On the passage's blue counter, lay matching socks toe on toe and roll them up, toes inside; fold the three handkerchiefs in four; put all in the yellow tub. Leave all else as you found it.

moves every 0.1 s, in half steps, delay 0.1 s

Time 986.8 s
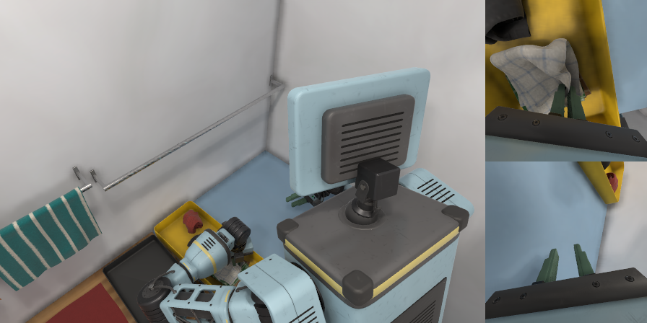C544 R555755453426567510434426510030e650748402 L498769388500600500597500526007e448710330

hold
hold
hold
L500500500500500500497
hold
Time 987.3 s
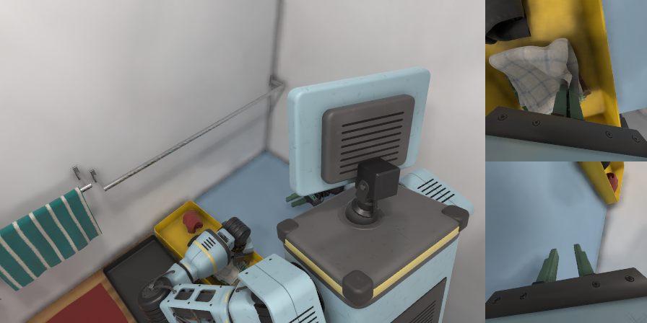C544 R555755453426567510434426510030e650748402 L498769388500600500597500526002e448710330

hold
L500500500500500500505
hold
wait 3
L501490502500496500504
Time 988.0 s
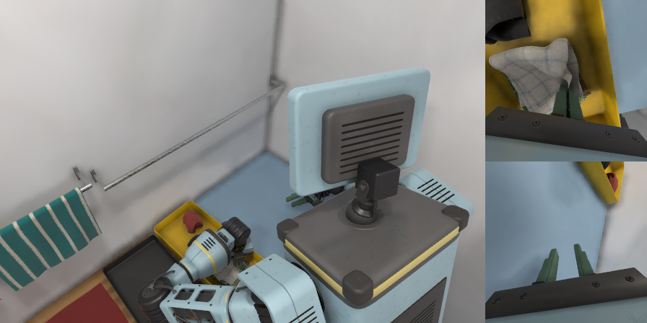C544 R555755453426567510434426510030e650748402 L498769388500600500597500526002e448710330

L499480503500492500500
L499476503500492500500
L499476503500492500500
L499476503500492500500
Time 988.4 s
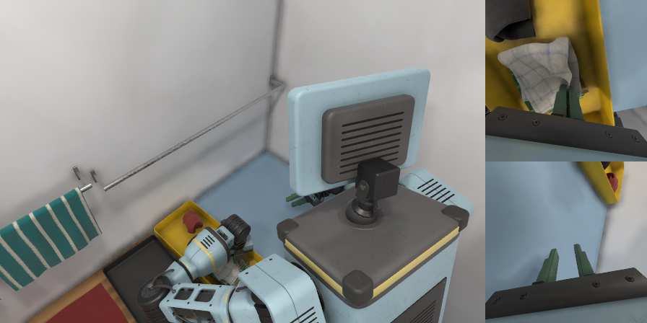C544 R555755453426567510434426510030e650748402 L498765389500600500595500530002e447709330

L497478503500492500500
L497478503503492503500
L496478506508490504500
L496478506512488504500
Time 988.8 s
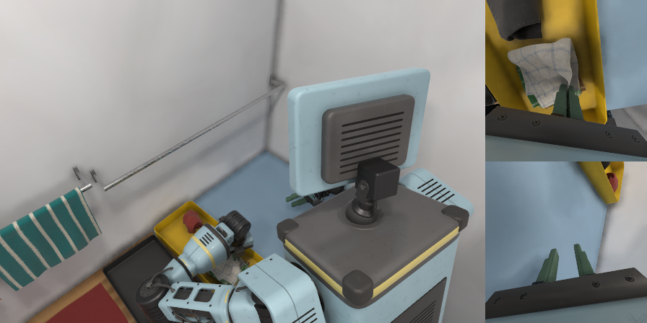C544 R555755453426567510434426510030e650748402 L497760389499600502593500536002e447707331

L496480506512488504500
L494480506510488505500
L494480508510488505500
L492480509510488505500e494490502
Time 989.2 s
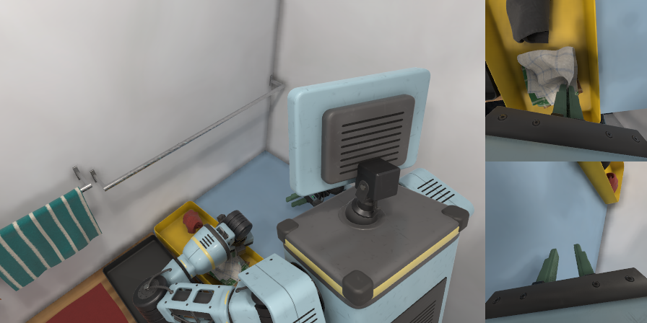C544 R555755453426567510434426510030e650748402 L496756391496600509590500543002e446706330

L492482507510490505500e494490502
L495490504507494502500e497494499
L499496503503498501500
hold
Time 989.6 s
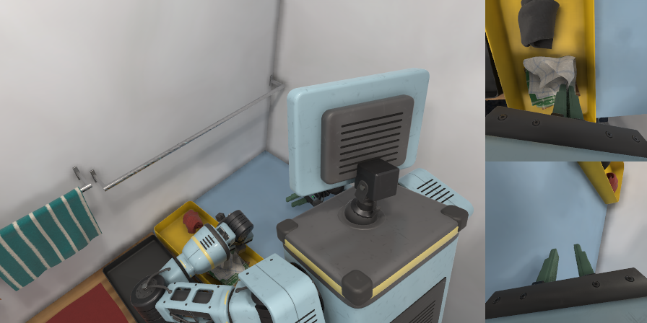C544 R555755453426567510434425510030e650748402 L495752392492598515587499550002e445705330

hold
hold
hold
L496490506499512503500
L492480513497524503500
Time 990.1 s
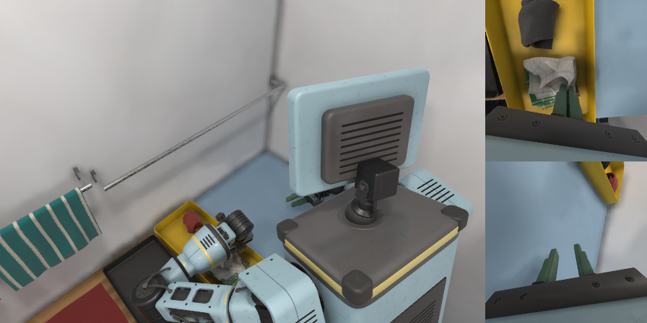C544 R555755453426567510434426510030e650748402 L495752392491598515587500550002e445705330

L489476518496530506500
L491476516496530506500
L492474513496530506500
L492472513496530506500
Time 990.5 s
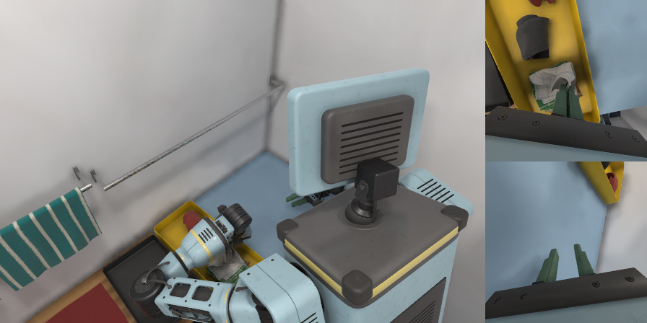C544 R555755453426567510434426510030e650748402 L493748395491599514595504531002e444701333

L492472513495530504500
L493472511497530505500
L495472510498532507500
L494472508498532511500
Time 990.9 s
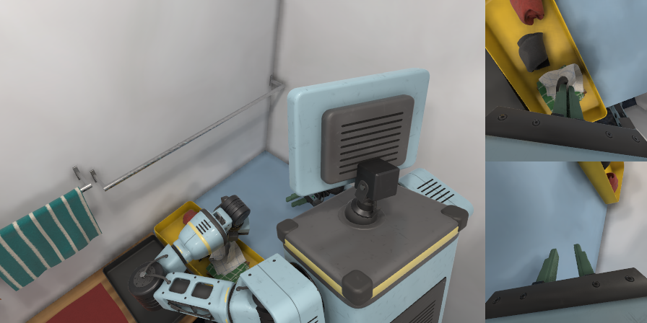C544 R555755453426567510434426510030e650748402 L491742398490599514599508509002e444697336

L494470508498532513500
L496468508500532513500
L496466506499532511500
L496466506499534511500e497470510
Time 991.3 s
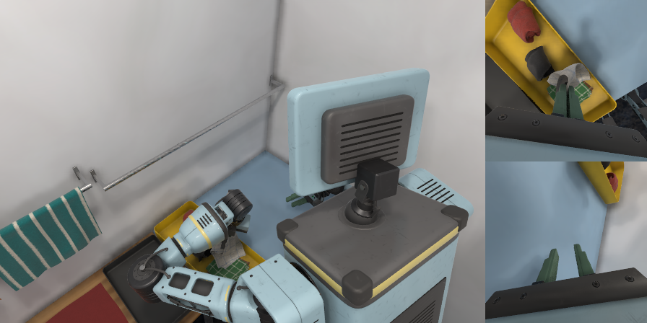C544 R555755453426567510434426510030e650748402 L490735400485598515597517485002e443693339

L497468505498534511500
L497468505498532513500
L496468506500532513500
L496466506500532513500
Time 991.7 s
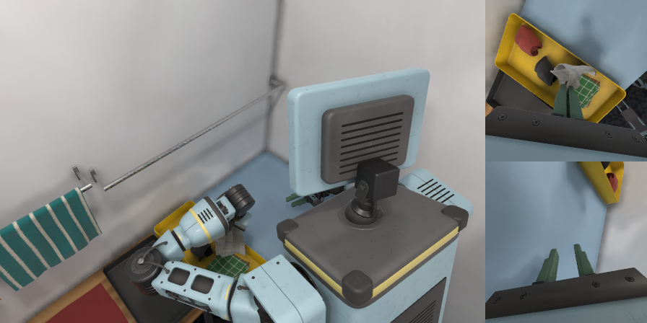C544 R555755453426567510434426510030e650748402 L490728401481596518589525462002e443687341

L496466506502532512500
L496468508504530513500
L494468508504528513500
L494468506504528513500
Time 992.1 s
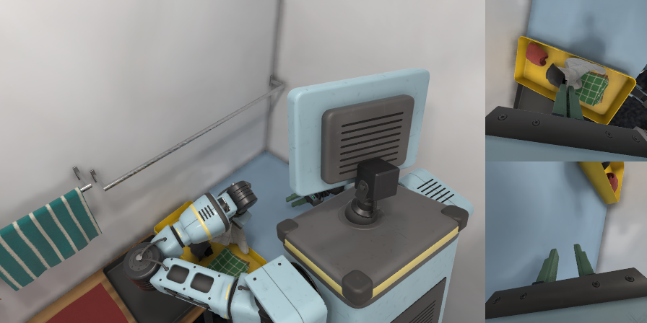C544 R555755453426567510434426510030e650748402 L489721402477594525575534443002e442682341

L494468506505530515500
L496468506505530515500
L496468506504530513500
L494468506504530513500
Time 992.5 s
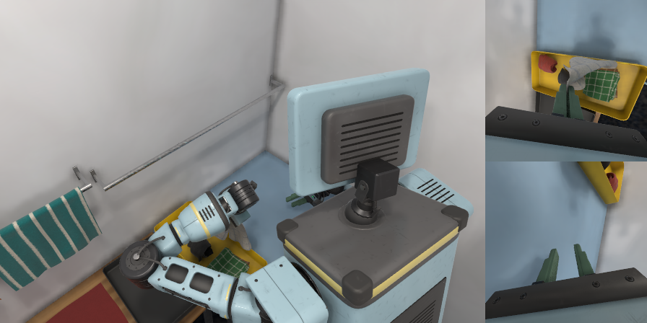C544 R555755453426567510434426510030e650748402 L488714404473590534557543430002e441678340

L494468508504528513500
L494466508505528515500
L497466510507532515500e497476484
L499466511507530515500
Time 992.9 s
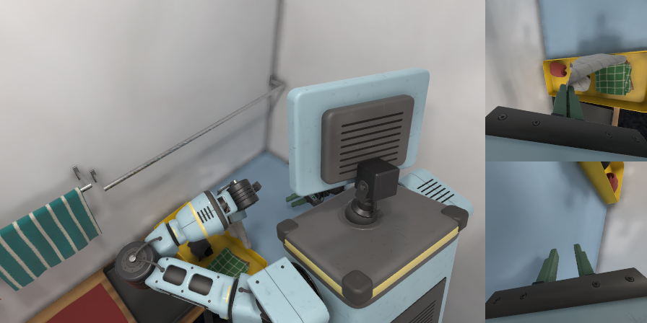C544 R555755453426567510434426510030e650748402 L486707405472586542536550421002e440674338

L501480508505520509500
hold
L500500500
hold
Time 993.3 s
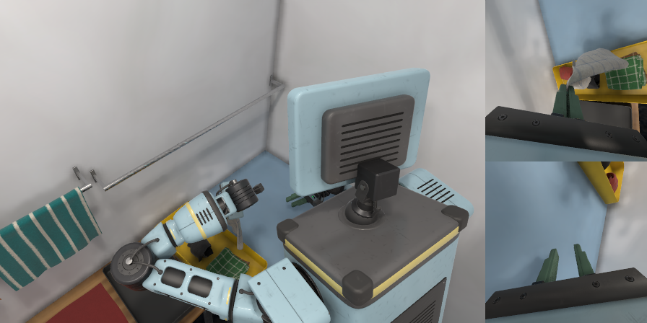C544 R555755453426567510434426510030e650748402 L486702407474583550520555419002e439672336

hold
hold
hold
hold
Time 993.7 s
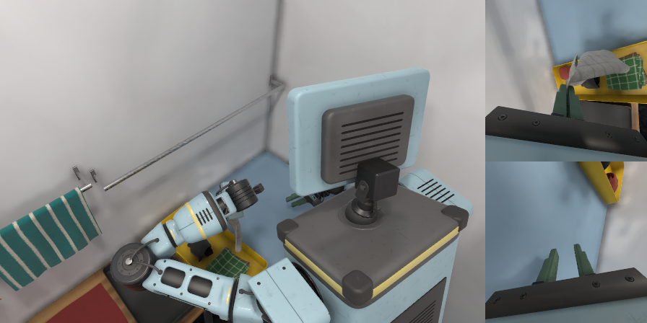C544 R555755453426567510434426510030e650748402 L486702407474583550520555419002e439672335

hold
hold
hold
hold
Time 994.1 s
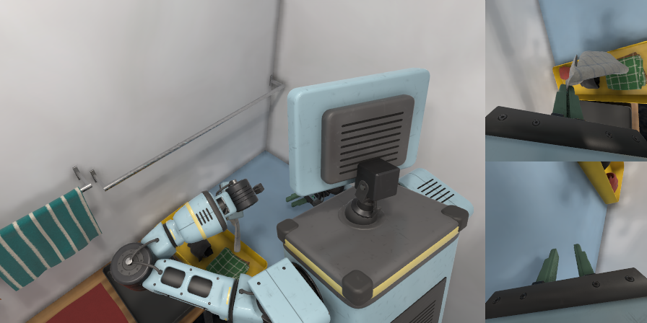C544 R555755453426567510434426510030e650748402 L486702407474583550520555419002e439672335

hold
hold
hold
hold
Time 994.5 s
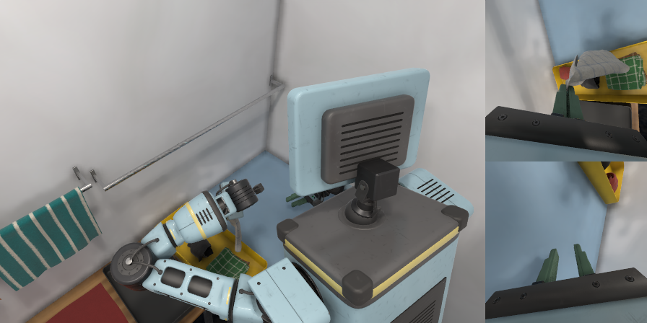C544 R555755453426567510434426510030e650748402 L486702407474583550520555419002e439672335

hold
hold
hold
hold
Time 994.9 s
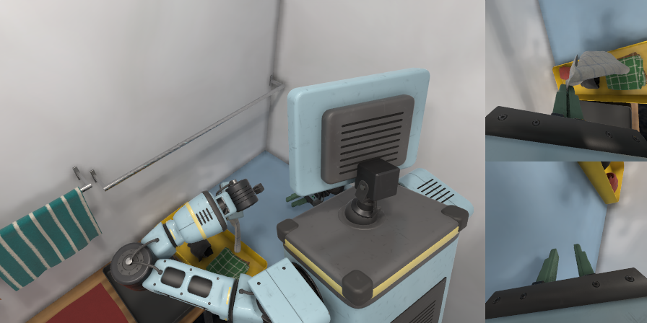C544 R555755453426567510434426510030e650748402 L486702407474583550520555419002e439672335

hold
hold
hold
hold
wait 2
